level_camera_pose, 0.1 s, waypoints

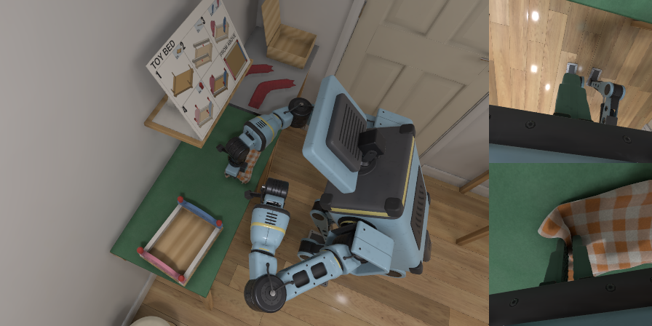R 33 1171 620, 0 100 0, 40 0 92, 8. L 156 1093 419, 0 100 0, 39 0 92, 0. Base. Camera 1965, 5 86 50, 100 -6 0
R508793405500600500540500592008 L539773355500600500539500592000 B500500500

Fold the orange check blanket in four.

R508793406501600500540500591005
